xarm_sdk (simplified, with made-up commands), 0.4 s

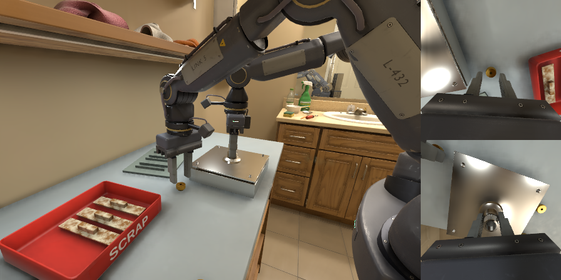R 510 127 80, 0 0 -100, 62 -78 0, 31. L 554 297 43, 1 0 -100, 3 100 0, 36. Base. Camera 185 593 301, 63 -71 -31, -74 -68 3
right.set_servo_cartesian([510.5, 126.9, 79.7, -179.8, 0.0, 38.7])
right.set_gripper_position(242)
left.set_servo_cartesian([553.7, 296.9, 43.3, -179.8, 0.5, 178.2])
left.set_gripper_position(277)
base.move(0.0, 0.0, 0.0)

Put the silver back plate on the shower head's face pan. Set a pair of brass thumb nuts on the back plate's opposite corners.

right.set_servo_cartesian([510.7, 126.7, 73.4, -179.8, 0.1, 38.9])
right.set_gripper_position(153)
